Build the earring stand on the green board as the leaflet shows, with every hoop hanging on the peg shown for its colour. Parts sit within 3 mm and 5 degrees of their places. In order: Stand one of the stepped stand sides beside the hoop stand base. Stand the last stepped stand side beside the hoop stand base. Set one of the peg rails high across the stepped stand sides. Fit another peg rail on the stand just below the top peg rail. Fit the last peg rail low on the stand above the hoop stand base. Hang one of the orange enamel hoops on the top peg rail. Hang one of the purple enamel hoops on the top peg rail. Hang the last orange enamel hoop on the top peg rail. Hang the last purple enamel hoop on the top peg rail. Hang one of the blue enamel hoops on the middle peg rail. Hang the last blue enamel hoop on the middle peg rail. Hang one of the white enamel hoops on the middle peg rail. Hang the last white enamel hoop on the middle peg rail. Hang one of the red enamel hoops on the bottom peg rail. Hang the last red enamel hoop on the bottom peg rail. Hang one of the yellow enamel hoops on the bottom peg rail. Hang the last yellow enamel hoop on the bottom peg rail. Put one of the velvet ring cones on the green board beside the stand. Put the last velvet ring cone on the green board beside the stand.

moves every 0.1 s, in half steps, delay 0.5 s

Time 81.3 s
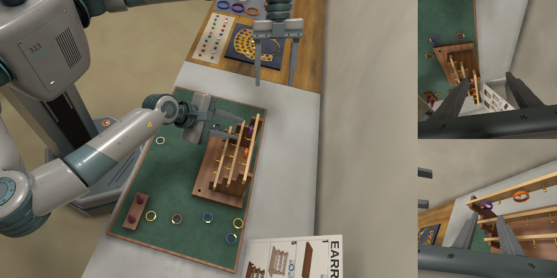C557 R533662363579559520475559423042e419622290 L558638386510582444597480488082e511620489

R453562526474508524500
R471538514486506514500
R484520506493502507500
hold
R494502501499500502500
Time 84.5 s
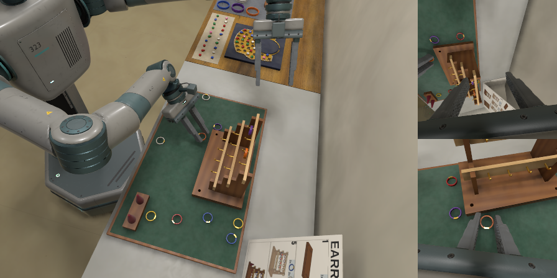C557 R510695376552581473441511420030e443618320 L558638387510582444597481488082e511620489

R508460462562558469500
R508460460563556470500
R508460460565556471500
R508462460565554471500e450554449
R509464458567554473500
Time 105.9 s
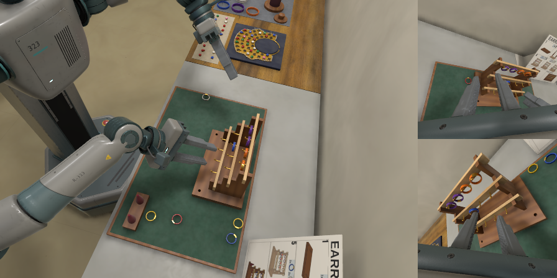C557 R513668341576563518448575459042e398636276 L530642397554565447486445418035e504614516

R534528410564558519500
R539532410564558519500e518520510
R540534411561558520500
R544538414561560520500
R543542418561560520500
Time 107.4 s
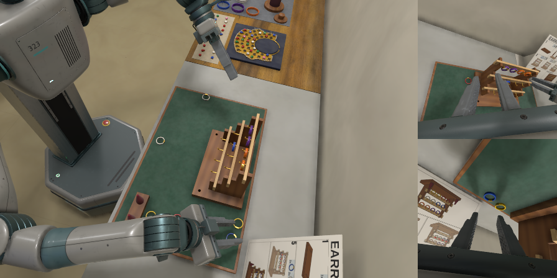C557 R533688292568571519470504595042e402651280 L530642397554565447486445418035e504614516

R496520502
R496534502
R496540502
R496540502
R496536502
R497524501
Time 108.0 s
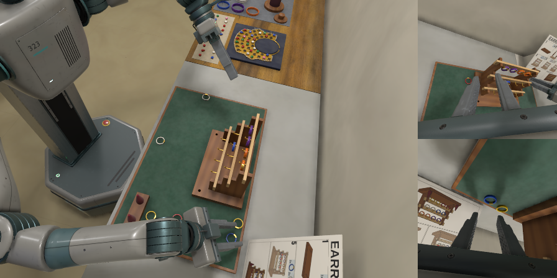C557 R534690292568571518474500597042e403652280 L530642397554565447486445418035e504614516

R497514501
hold
R499502502500502500460
R499500502500502500460
R499498502500500500460
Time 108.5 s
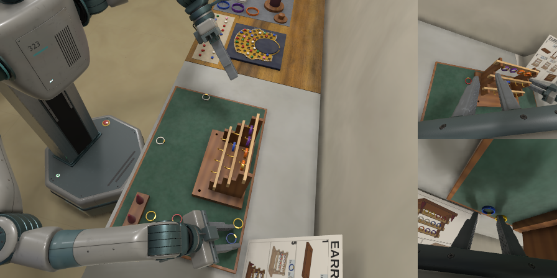C557 R533698292568571518474500597042e402656281 L530642397554565447486445418035e504614516

R497498501500500500490
R497496501500500500490
R496484502500500500490e503490499
R491468503498498499500e499482494
R473444515491490496500e481470482
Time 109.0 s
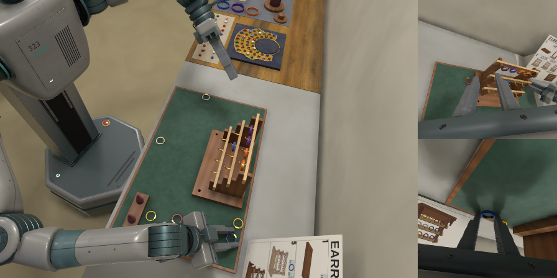C557 R534700292568571518475500597030e402657281 L530642397554565447486445418035e504614516

R452428533483480493500
R436416556470466487500
R430414576462456484500
R436422595455450481500
R444432605450446478500
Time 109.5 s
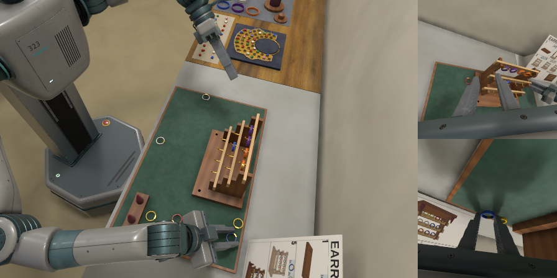C557 R533698292568571518474500597030e402656281 L530642397554565447486445418035e504614516

R456446612448444477500
R462454614446442476500
R471462615444444476500
R476468614442444475500e515480503
R482472616442446475500
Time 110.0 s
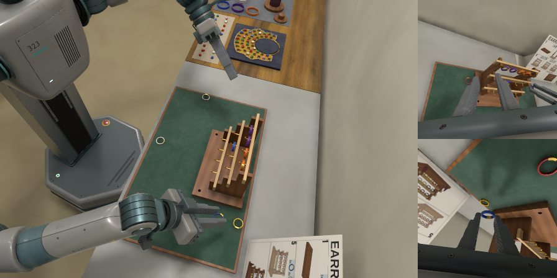C557 R521682304571568519452526584030e391650274 L530642397554565447486445418035e504614516

R488476615442446475500
R492480615440446474500
R499486613440446474500
R506490610440446471500
R512494607440448471500
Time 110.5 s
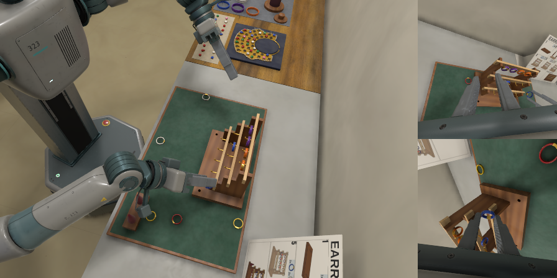C557 R513673329575563522434565538030e390645273 L530642397554565447486445418035e504614516

R520496603438448470500
R530498595436450469500
R543502580438452470500
R554506563443458474500
R558508536454468479500
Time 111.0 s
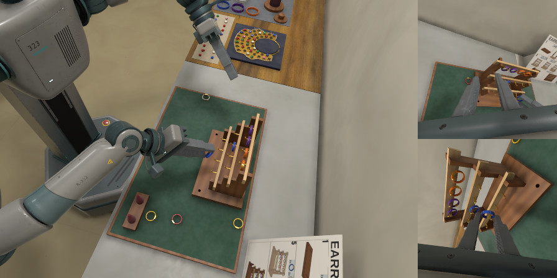C557 R513671350577559525442581488030e397643276 L530642397554565447486445418035e504614516

R555508515468478483500
R539506500482488490500
R523502494
R509498497
hold
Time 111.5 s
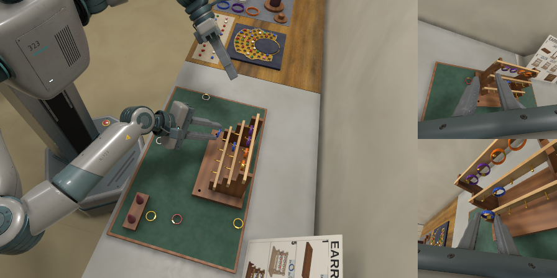C557 R521671367580553528472574439030e410640283 L530642397554565447486445418035e504614516

hold
hold
R507500497
R513500495
R524500492499498497500
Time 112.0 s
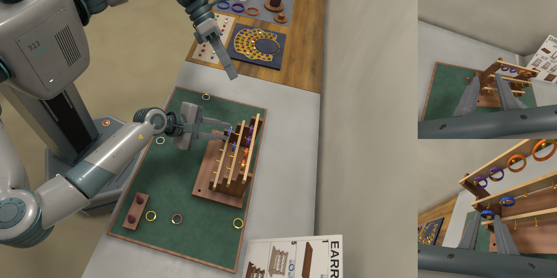C557 R528673368581552528481568429030e415638287 L530642397554565447486445418035e504614516

R527500492
R524504492
R516508494500500500500
R509510497
R504510498
hold
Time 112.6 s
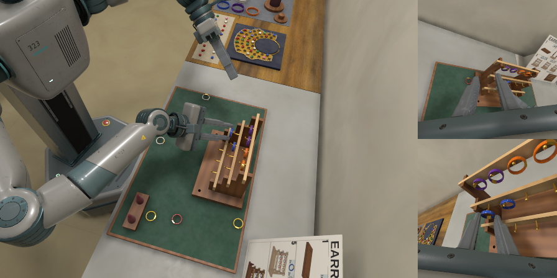C557 R530673367581552528481568429030e416638287 L530642397554565447486445418035e504614516

hold
hold
R497498501500500500510
R497498501500500500505
R496496499
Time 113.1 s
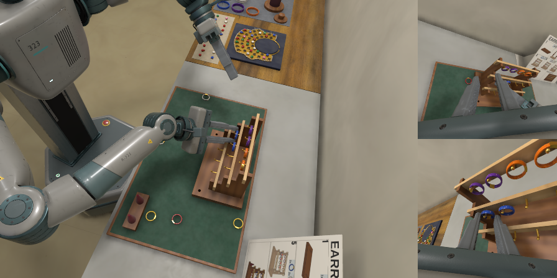C557 R534675366581551528481568429030e418639288 L530642397554565447486445418035e504614516

R486490496
R476484493502500501500
R462478492507500504500
R451476494515502513507
R435482500531502526500
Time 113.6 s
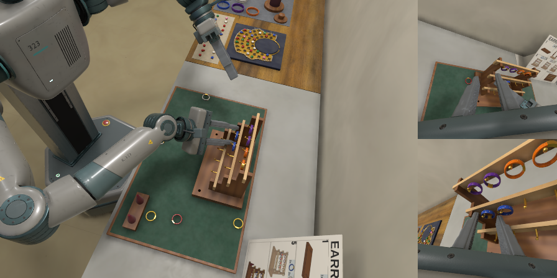C557 R534675366581551528481568429035e418639288 L530642397554565447486445418035e504614516

R420492509545504540500
R405504516555506554500e460468473
R396514522559508563500e463478475
R391522526558510568500e467490480
R388528526554512570500
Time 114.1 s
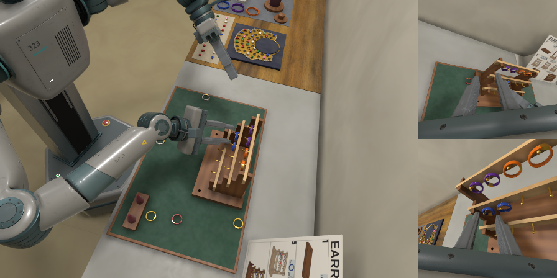C557 R529673365580552530480570431042e414637286 L530642397554565447486445418035e504614516

R387532528549514574500
R386534529545514576500
R386538529540516580500
R386540529536516582500e493520496
R390544527532516582500e497518501
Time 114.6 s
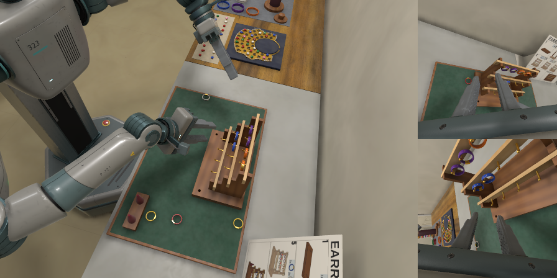C557 R511674367560565547450576459042e406632280 L530642397554565447486445418035e504614516

R397544525526516580500
R414540520517514567500
R435536514512510554500
R458526508505506535500
R478514504503502521500
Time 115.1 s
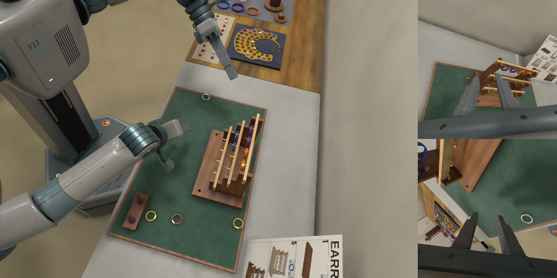C557 R489681372529572563412547488042e402635278 L530642397554565447486445418035e504614516

R489506502
hold
hold
hold
R499510502
